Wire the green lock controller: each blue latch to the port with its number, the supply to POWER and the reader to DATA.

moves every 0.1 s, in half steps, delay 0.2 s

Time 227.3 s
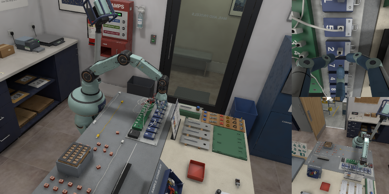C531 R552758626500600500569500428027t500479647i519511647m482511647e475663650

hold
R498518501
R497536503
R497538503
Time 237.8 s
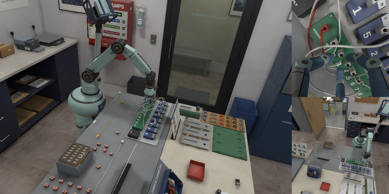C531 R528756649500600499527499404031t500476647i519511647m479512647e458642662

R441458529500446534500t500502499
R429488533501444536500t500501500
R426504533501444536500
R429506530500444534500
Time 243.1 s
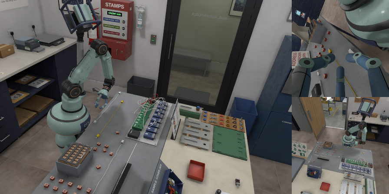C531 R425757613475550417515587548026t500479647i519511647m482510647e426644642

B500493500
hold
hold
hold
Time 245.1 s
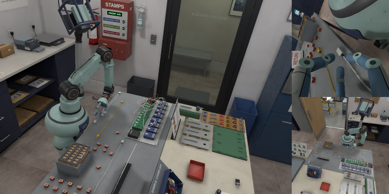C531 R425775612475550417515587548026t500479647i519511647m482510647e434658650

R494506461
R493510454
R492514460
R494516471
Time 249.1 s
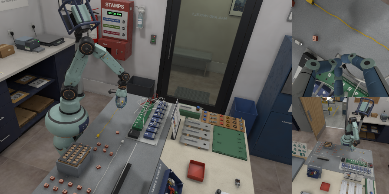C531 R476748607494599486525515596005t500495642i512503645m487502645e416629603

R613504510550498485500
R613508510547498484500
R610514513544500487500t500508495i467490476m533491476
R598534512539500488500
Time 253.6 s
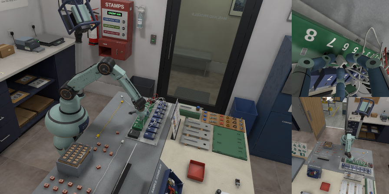C531 R518771610515586549522449583027t500479646i518511646m481511646e449654589

R498406504499512511500
R489398522498524525500
R479408544495534538500
R468438568492540546500
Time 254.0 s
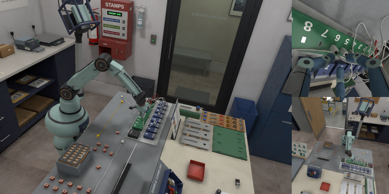C531 R518755611513587547530451582026t500479647i518511646m482510647e441646592

R459472581491542549500
R457492586493544548500
R459498581493544548500
R460500577494544549500
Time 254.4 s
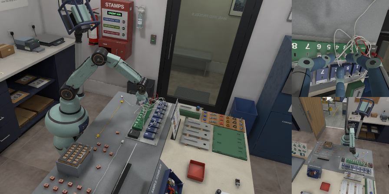C531 R509744626495591541567473569026t500479647i518511646m482510647e438642600

R461502575494544549500
R462502573493544548500
R464502572491544549500
R462502570493544550500
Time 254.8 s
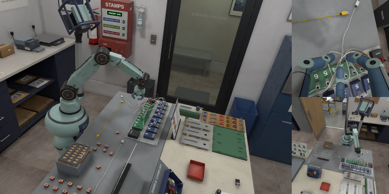C531 R501743641479589540588500547026t500479647i518511646m482510647e440645606

R462502570494544549500
R462502570493544548500
R461504572493544548500
R459510573493544548500
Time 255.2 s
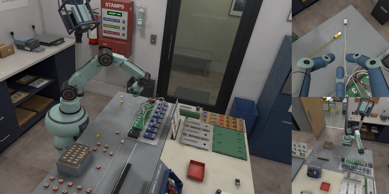C531 R492743659459579546591540511026t500479647i518511646m482510647e445650613

R458520574493544548500
R462540570493544548500
R464562566493544548500
R468584555493542545500
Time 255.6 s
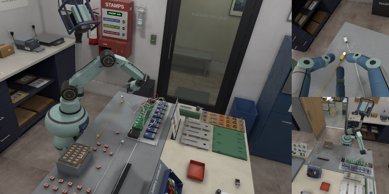C531 R483746675450566556570569481026t500479647i518511646m482510647e448655619

R473596543495538541500
R480594529496528529500
R484580518497518515500
R489556512499508506500
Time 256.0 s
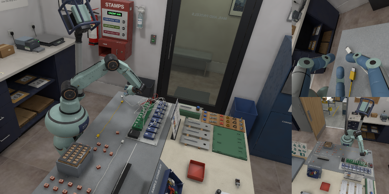C531 R476764687449552568535585461026t500479647i518511646m482510647e456668624

R492534506
R497516503
hold
hold
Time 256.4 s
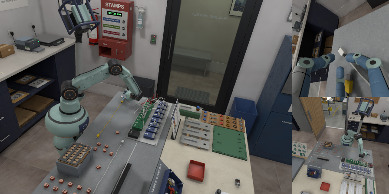C531 R474775689450550571529587459026t500479647i518511646m482510647e458673626

hold
R487502516500510500500
R476504530500518500500
R472510531500518500500
R475514529500514500500
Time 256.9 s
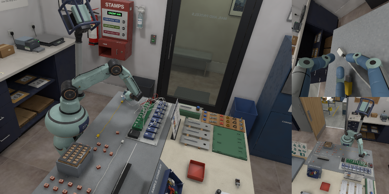C531 R472775692453550573527587458026t500479647i518511646m482510647e457671627

R482516523
R489518515t500506500i496497500m504498500
R494518508t500510500i491495500
R498516504t500505500m504498500
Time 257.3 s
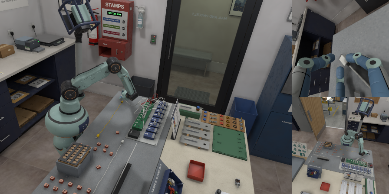C531 R468778697459550577524587456026t500479647i518511646m482510647e456672630

R498512501t500505500i499499500m505498500
R500508500t500504497i494497496m508496496
Rt500513493i484492490m518492490
R501504502t500519488i474488481m526487481
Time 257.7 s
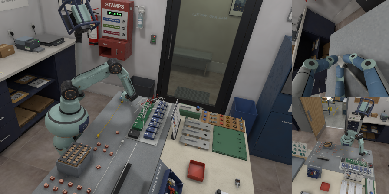C531 R467781698459550577524587456014t500487647i514506647m485506647e457674631

Rt500517489i472488479m528487479
R500500500t500513492m528489480
R500492500t500512492
R500480500i473489481
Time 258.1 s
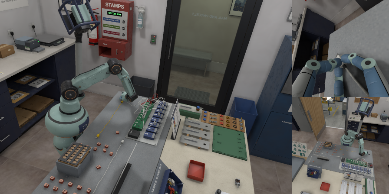C531 R467782698459550577524587456005t500495642i512503644m487503645e457674631

R500468500
R500460500t500511493
R498460501
R498462501
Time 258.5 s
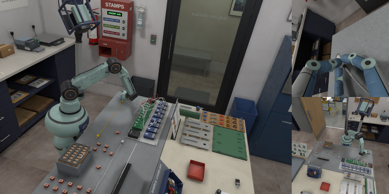C531 R467778698460550577524587456005t500496642i512503644m487503645e455671631

R500476500
Ri472490481m529490480
hold
hold
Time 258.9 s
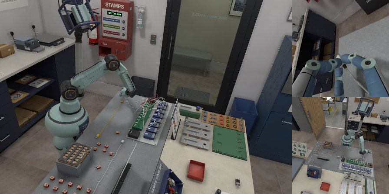C531 R467771698460550577524587456005t500495642i512503644m487503645e452665629

R500498500
hold
hold
hold
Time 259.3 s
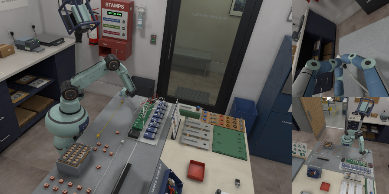C531 R467770698459550577524587456005t500496642i512503644m487503645e452665629

R502486499
R503468495497502500500
R511446475492504499500i471491480m530491479
R520432455486504499500
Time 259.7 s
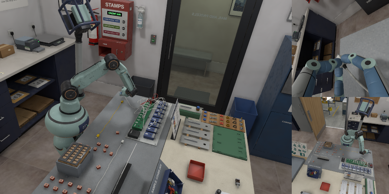C531 R468767698460551576523586455005t500496642i512503644m487503645e451663628

R532428435480508498500
R540438423476510496500t500510494
R546454412473510496500
R548468405471510496500
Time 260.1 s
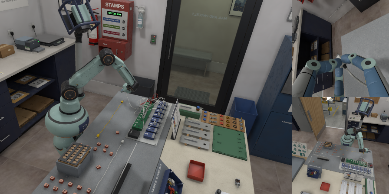C531 R474753684465561571522579443005t500496642i512503644m487504645e442649619

R549480402468512496500
R550488401465514495500
R551494402463514497500m530491479
R553498401462514495500
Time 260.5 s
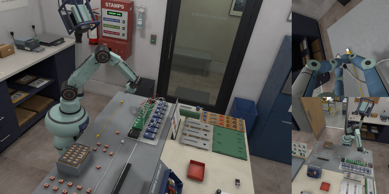C531 R484748663473577558518563424005t500496642i512503644m487504645e437643611

R550500401462514495500
R550500401461516494500i470491479
R552500400459516495500t500509494m531491478
R551500402459516495500
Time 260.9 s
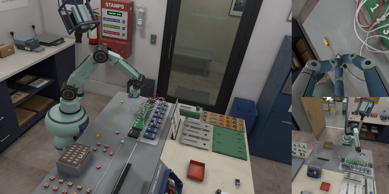C531 R495748641482591537510539409005t500496642i512503644m487504645e436642606

R551500402458516493500
R551500402458516493500
R551502402459516495500t500509495
R551504402461514496500
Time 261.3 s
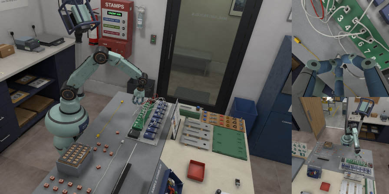C531 R506748619488599511499511401005t500496642i512503644m487504645e439643604

R551502402462514495500
R553504401462514495500
R553504401465512495500
R553506401466512494500t500508495
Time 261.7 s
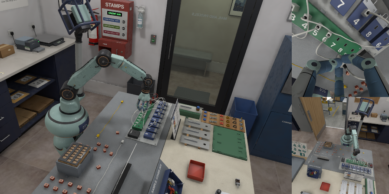C531 R517748596491598485487484402005t500496642i512503645m487504645e445649602

R553508401469512494500
R550514404471510496500
R547532409473510496500i469492478m532491477
R539552425477508498500
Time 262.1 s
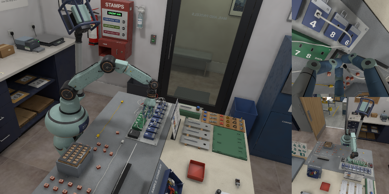C531 R528749574491593464478463410005t500496642i512503645m487504645e453659598

R524566454486504499500
R510570484492500499500i470492479m531491478
R503554497496500498500
R500534500t500513491i472488480m528487480
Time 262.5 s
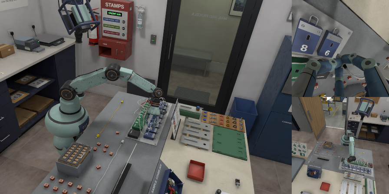C531 R534761563490589454474454415005t500496642i512503645m487504645e461670596

R500516500
hold
hold
hold
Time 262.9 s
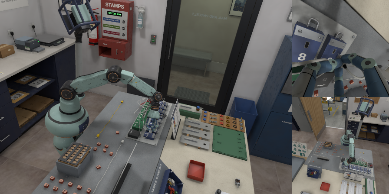C531 R534766563491588454473453416004t500496642i512503644m487503645e462672596

R500512503498498501500
R500522503
R501520502
R501512502
R501508502
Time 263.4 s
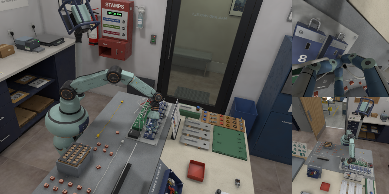C531 R534768564491588453475453416004t500496642i512503644m487503645e463674596

R500508500498500501500
R500510500497500503500
R501512502497500503500
R501514502494500502500
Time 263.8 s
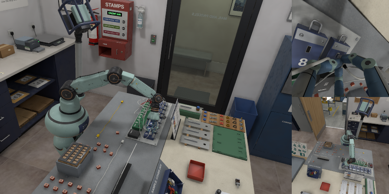C531 R534770564490588453475452416004t500496641i512503644m487503645e463676596

R500516500494500502500
R499518498
R497520497
hold
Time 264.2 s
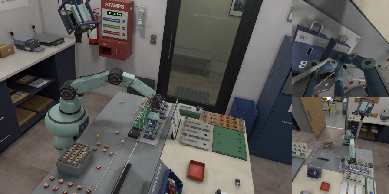C531 R534771564489586449475448418004t500497641i512504644m487504645e464678598

hold
hold
R499506496t500509495i474489483m526489483
R500500497500500500500t500508496i475490484m525489484
R500500497t500502499i482493490m518493490
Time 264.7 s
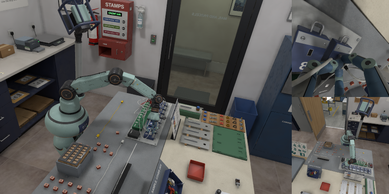C531 R534771564490586449475448418003t500498640i512503644m487504645e464678598

Rt500490503i495501497m505501497
Rt500482505i505507501m496506501
Rt500481506i506508502m494507502
Rt500488503i506508502m495508502
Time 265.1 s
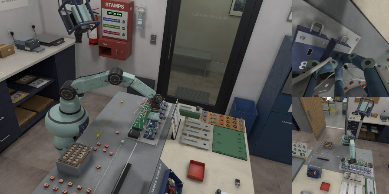C531 R534771564490585449475448418005t500496641i513503645m486504645e464677598

R499498498504500499500t500496501m497504501
R499492496520500496500i501501500m499501500
R499484493536500493500
R498480491545500491500i499499500
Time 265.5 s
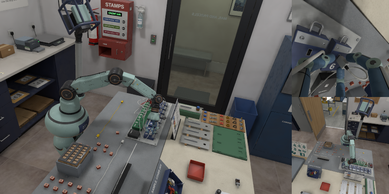C531 R534771564490587452475451416029t500478646i520512647m481512647e463675596

R498480491549498490500
R499482490549498490500
R499484490545500491500t500505500i496498500m504498500
R499490493529500494500
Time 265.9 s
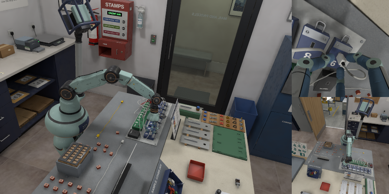C531 R534768563496598479473478406028t500478647i519511646m481511646e459669588

R500496497t500505500i496497500m504498500
Rt500505500i496497500m504497500
Rt500505500i496497500m504497500
Rt500505500i496498500m504497500
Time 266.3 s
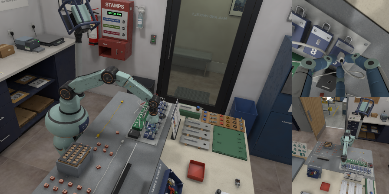C531 R534765563500600500473500404019t500483647i515509647m485509647e457668581

Rt500504500i495498500m505498500
Rt500502499i496498498m504498498
Rt500508496i490494494m510494494
Rt500504499i495497498m505497498
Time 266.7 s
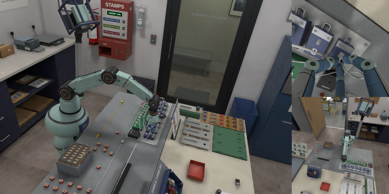C531 R534765563500600500473500404009t500489647i511506647m489506647e457668581

Rt500504498i494497497m506497497
R498506501t500502499
R498516501t500498501i500501501m500501501
R500520500i501502502m500502502
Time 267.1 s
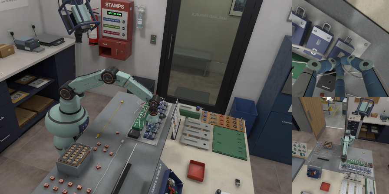C531 R534765563500600500473500404001t500493645i508504645m491504645e457668582

R500526500t500501499i495500498m505500498
R498530501t500505497i492498496m507498496
R498534501t500499501i499503502m499503502
R500528500t500497502i500504503m499504503
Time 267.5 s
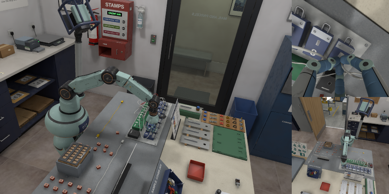C531 R534767563501600499473500404001t500492645i509502645m492502644e458669581

R500532500t500497502m500505504
Ri501505504m500505504
Ri501506504m500506505
Ri501507505m500507505
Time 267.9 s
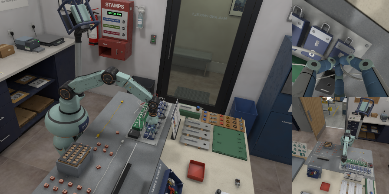C531 R534768563501600499473500404003t500489647i508502644m491502644e458669581

Rt500501500
R501532502i502508505m499508505
R500516500501500502500i502509504
R500502497500500500500t500495500i507512504m494512505
R501502494t500489499i513515502m487515503
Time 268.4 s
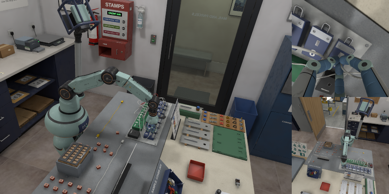C531 R534767563501600499473500404003t500490647i508503646m492503646e457668582

Ri514513501m486515502
Rt500494500i507501498m488509500
R500500500i501495498m498497498
Ri498493498m502493497
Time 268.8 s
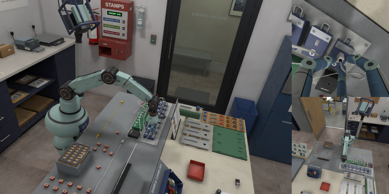C531 R534767562501600499473500404032t500480646i520517649m481517650e457668581

R498496501i498496499m503494498
R500482500
R500464500
R499432498504500499500
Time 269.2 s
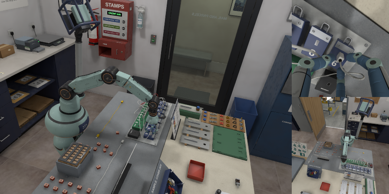C531 R534766562501600499473500404027t500479647i519511647m481512647e456667581

R492408496509502498500
R470408483518504493500
R443430466528506490500
R415464448537508485500
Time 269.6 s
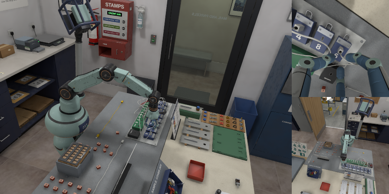C531 R533750562503600504472504404027t500479647i519511647m481511647e450658580

R395492436541510484500
R387502433546512483500
R386504431548510483500
R387506433548510483500
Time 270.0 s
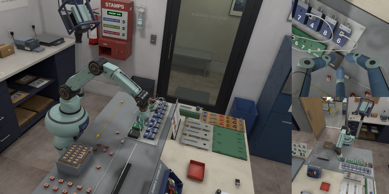C531 R514743551516594530469534411027t500479647i519511647m481511647e434646569

R388512434548510483500
R396534441546510483500
R408562446543510483500
R434590461538508486500
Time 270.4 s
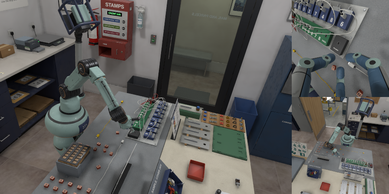C531 R490745538532574559469567432027t500479647i519511647m481511647e424649552

R456608479532506489500
R480602498520504493500
R495586509512502495500
R502558512
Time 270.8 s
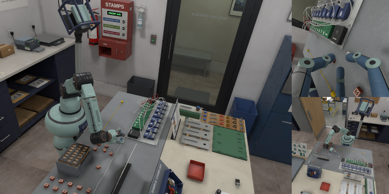C531 R477764531543553574474585454027t500479647i519511647m481511647e424667534

R502536509
R501516504
hold
hold
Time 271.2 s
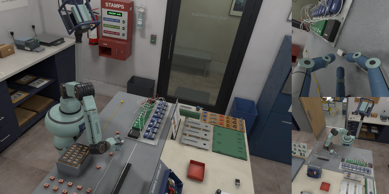C531 R478775533544550575475587457027t500479647i519511647m481511647e426674531

R508500504500486500500
R518500509500474500500
R520502512500468500500
R517500512500470500500
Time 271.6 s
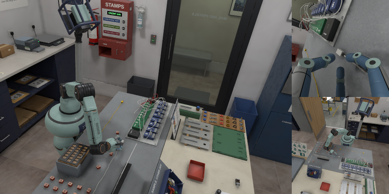C531 R479775534539550578478587455027t500479647i519511647m481511647e429676531

R511502517500482500500
R508504522500494500500
R506508529
R504512533
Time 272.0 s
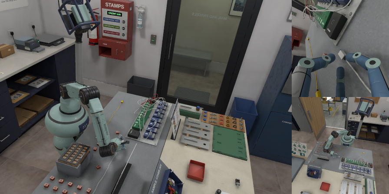C531 R482775537525550583486587452027t500479647i519511647m481511647e433680533

R503518529
R504520520t500506500i495497500m505497500
R503518510m509494500
R501516504t500506500i495497500m505497500
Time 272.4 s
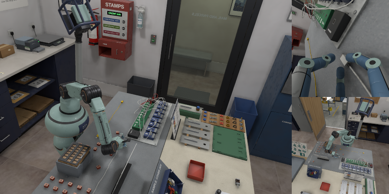C531 R483779543524550583486587452027t500479647i519511647m481511647e436680535

R500512500t500506500i495497500
R500508500t500505497i492496496m508497496
R500506500t500512493i482492489m518491489
R500506500t500518487i473488480m527487480
